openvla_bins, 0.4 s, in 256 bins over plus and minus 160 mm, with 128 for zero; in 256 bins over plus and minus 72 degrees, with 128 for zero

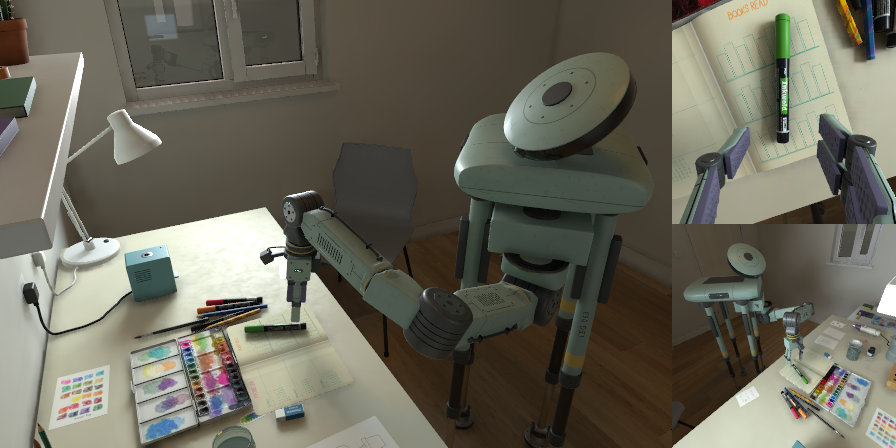R -92 187 1122, -10 89 45, -4 -45 89, 64. Camera 1495, -3 -89 -45

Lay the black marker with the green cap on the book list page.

160 84 122 128 128 128 217
